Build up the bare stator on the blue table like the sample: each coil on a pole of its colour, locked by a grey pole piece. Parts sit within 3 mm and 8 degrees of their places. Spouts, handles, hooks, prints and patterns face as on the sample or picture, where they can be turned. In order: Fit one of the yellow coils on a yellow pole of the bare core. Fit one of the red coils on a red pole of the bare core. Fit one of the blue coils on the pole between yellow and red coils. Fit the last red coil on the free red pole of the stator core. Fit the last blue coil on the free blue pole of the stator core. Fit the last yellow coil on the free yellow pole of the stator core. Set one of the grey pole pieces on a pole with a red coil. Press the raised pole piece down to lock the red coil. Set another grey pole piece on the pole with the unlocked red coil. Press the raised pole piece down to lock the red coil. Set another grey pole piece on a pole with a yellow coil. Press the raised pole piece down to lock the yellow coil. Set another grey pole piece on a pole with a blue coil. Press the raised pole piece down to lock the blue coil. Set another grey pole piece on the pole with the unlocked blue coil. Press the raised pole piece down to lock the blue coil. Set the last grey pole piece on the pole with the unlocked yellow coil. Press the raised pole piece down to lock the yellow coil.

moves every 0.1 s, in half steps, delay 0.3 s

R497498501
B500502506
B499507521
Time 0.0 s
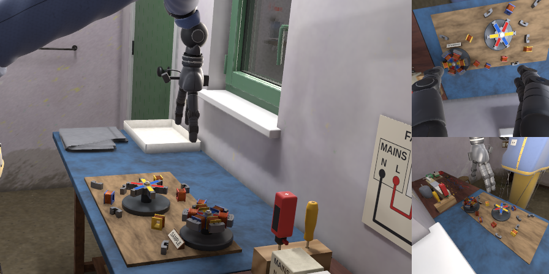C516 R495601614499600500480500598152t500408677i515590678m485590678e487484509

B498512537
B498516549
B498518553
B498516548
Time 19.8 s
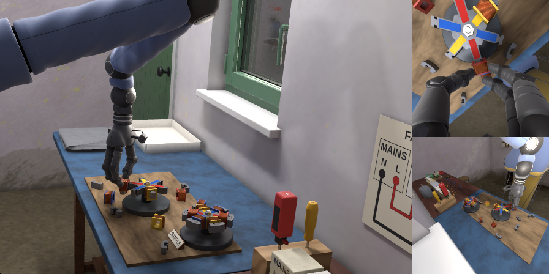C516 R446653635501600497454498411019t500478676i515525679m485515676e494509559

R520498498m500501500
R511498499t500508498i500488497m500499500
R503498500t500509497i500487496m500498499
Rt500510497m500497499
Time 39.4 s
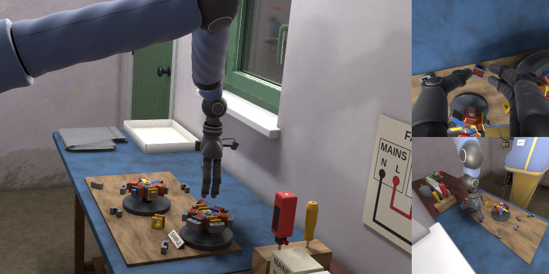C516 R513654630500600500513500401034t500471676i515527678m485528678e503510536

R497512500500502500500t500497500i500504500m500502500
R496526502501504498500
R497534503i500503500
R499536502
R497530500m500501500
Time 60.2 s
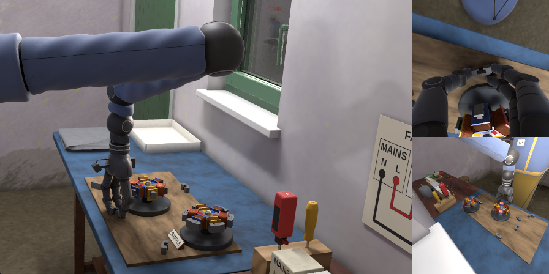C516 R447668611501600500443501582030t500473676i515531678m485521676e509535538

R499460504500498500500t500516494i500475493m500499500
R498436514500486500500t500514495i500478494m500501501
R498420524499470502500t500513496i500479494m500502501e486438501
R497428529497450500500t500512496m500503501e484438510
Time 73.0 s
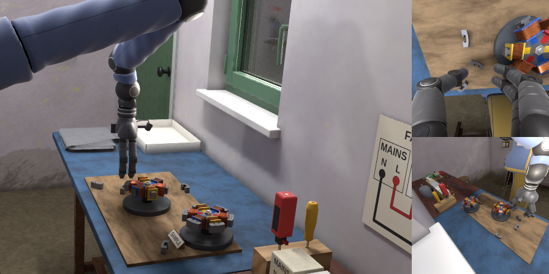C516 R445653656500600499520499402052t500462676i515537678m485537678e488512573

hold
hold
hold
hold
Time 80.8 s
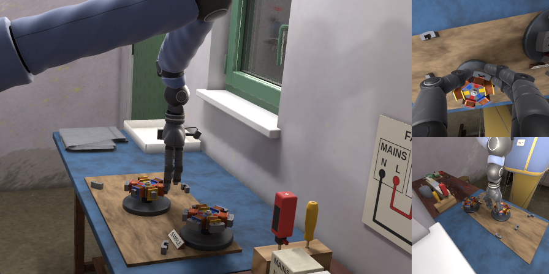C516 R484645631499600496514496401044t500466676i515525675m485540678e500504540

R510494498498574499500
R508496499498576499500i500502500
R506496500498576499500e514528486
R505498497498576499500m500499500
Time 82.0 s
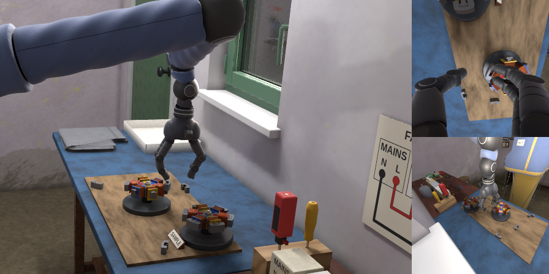C516 R490642629498600499401498490058t500459677i515540678m485540678e507517529

R502506501500510500500
hold
hold
hold
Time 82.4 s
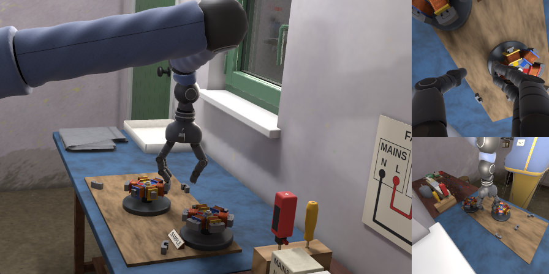C516 R492644628498600500401498512058t500459677i515540678m485540678e508521528

hold
R497504500501500498500
R494512500503500497500
R494516500
R497516500
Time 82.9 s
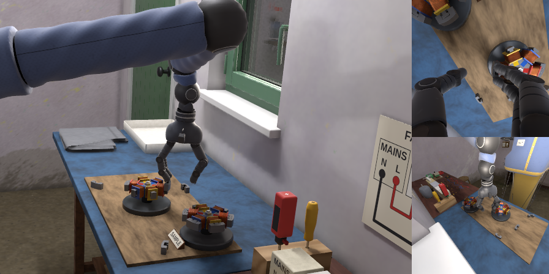C516 R492644628499600500401499512058t500459677i515540678m485540678e508521528

R497524500
R500530500
R503532500i500503502m500503502
R501536498
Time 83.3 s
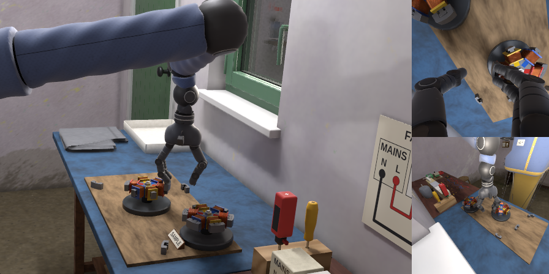C516 R491646628499600501401498512056t500459677i515538677m485538677e509523528

R500542500i500504503m500504503
R500540500i500504503
R500530500m500503503
R498524499i500503503
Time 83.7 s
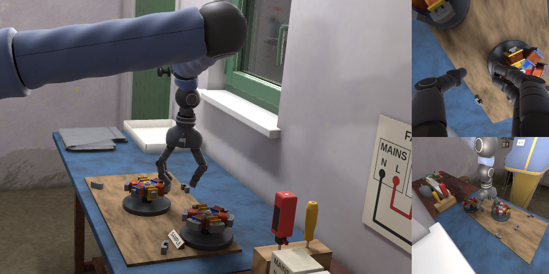C516 R491649628497600501401497512057t500459677i515538677m485539677e509525527

hold
hold
R497504500500500494500t500502500i500500501m500500501
R497484497501500498500t500507499i500495500m500495500e498486493
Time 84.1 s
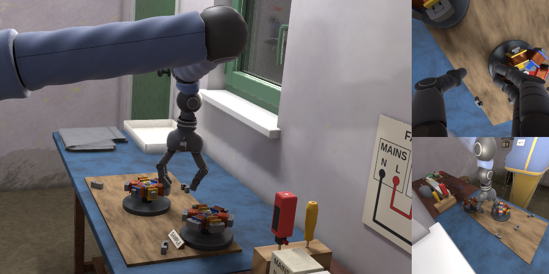C516 R492650629496600501401496512058t500459677i515540678m485540678e509526527

R495472490t500513497i500490498m500490498
R492464478500496497500t500515496i500488497m500487497
R490470450500484497500t500496501i500501500m500501500
R489478423500470497500
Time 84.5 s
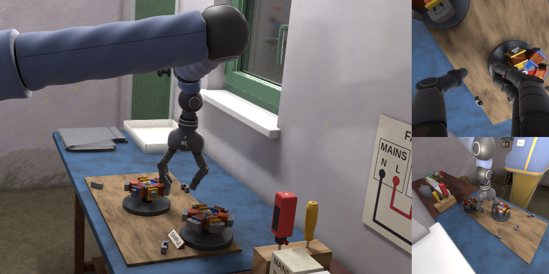C516 R492648628495600502401495511048t500466676i515536678m485536678e509523525

R488490409501456498500
R488500406500444500500e500482419
R488504409498438499500e498482425
R488506412500436497500e497488426
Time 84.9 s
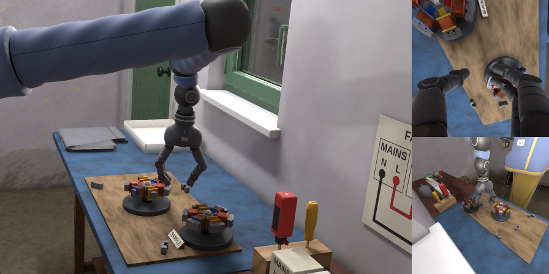C516 R490643612497600502401497490050t500463676i515536678m485536678e510519511

R487510413500436497500e497496426
R488512412498436499500e495498425
R488518412498436499500e494500424
R488520412500438497500e491502424
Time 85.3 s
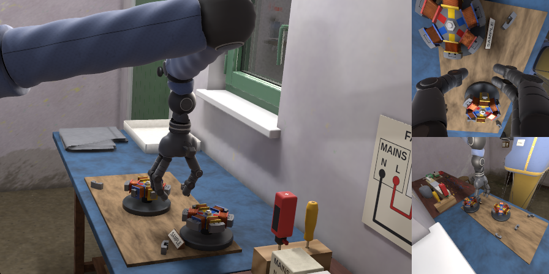C516 R488645592498600501417499444052t500462677i515536678m485536678e509515494

R489524417498444496500
R489526426498452496500
R491526443498468499500
R492524459500482500500
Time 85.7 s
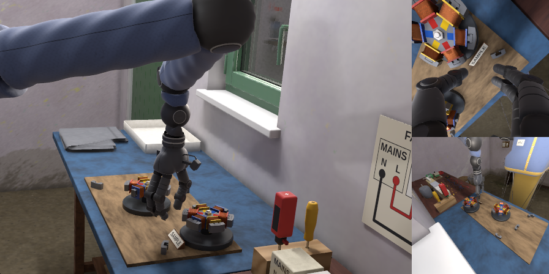C516 R486650572500600501451500413052t500462677i515536678m485537678e507515478

R495520478
R498516490
hold
R497500500
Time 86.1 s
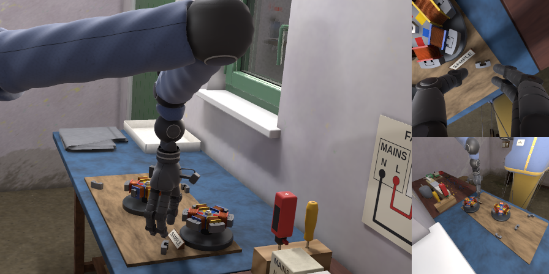C516 R485656562500600501467501406052t500462677i515536678m485537678e506519469

hold
hold
hold
R496512502497500500500
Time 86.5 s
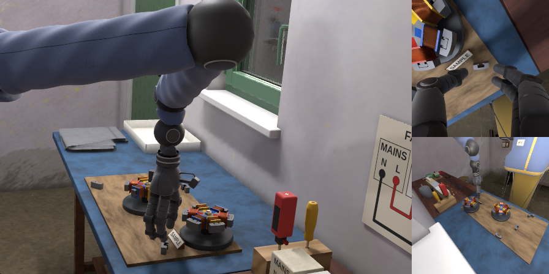C516 R485657562500600501466501406052t500462677i515536678m485537678e506520469

R493528502497502500500
R493536502e508524512
R496536499
R497530500
R496520502
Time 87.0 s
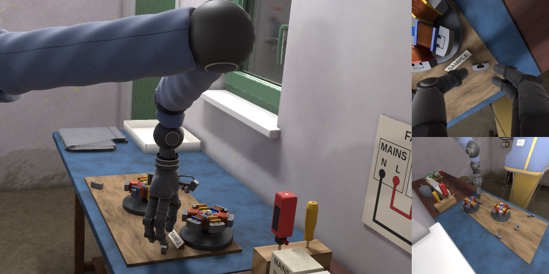C516 R484661562500600499466499406052t500462677i515536678m485537678e508523472

R497508500
R497500500
hold
hold
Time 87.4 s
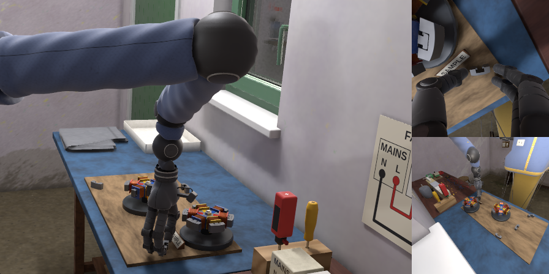C516 R484668562500600500466500406052t500462677i515536678m485537678e509527473

Rt500504500i500496500m500496500
Rt500512500i500489500m500488500
Rt500512500i500489500
Rt500502500i500499500m500499500
Rt500506497i500495498m500497498
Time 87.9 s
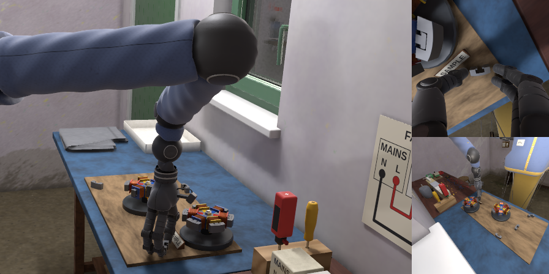C516 R484668562500600500466500406044t500466677i515533678m485533678e509527473

Rt500515494i500488496m500492497
R497496503t500521492i500483495m500485495
R496480505t500518493
R494460513t500519494i500477494m500490498
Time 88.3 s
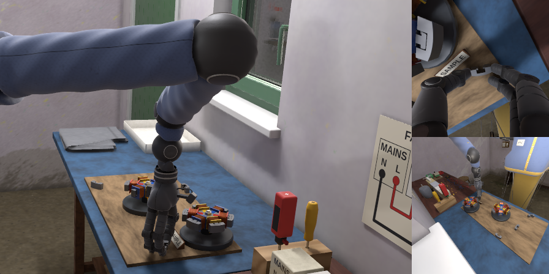C516 R484668562500600500466500406035t500471676i515530678m485527677e509527473

R488440539500504500500i500475493m500495499e497462526
R481430565500508500500e498454558
R475436589499518502500i500472491m500498499e501460582
R472446602499530502500e504472592
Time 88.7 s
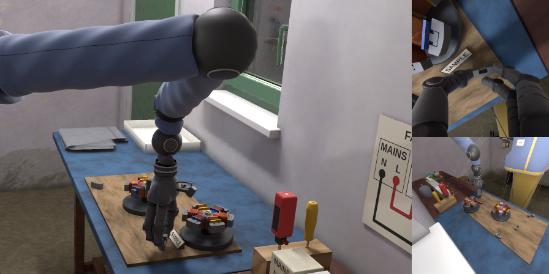C516 R483660566500600500465500407024t500477675i515533679m485512673e508522475

R469458605499538502500t500515495i500473492m500500501e503482599
R469464608500544500500t500514495i500474492m500501501e501490598
R468472609500546500500e500498599
R467478608500548503500t500513496i500478494m500501501e496502598
